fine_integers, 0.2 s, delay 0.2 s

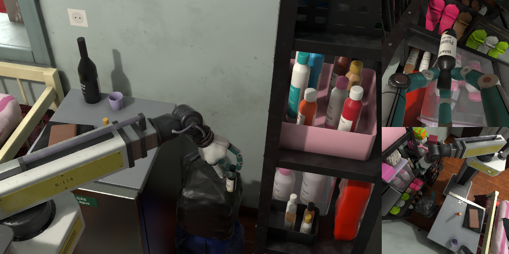R 414 -480 222, 14 -52 -84, 98 -3 18, 17, tips 0 -18 146, 15 9 146, -12 6 146. Camera -590 -638 1350, 70 20 -68, 25 -97 -3
41439,-47963,22165,19168,17764,-3653,1696,0,-1812,14637,1508,887,14638,-1227,638,14631

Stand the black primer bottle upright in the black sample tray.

41031,-48473,22204,19118,17797,-3621,147,100,-938,14254,679,-79,14126,-996,424,14466
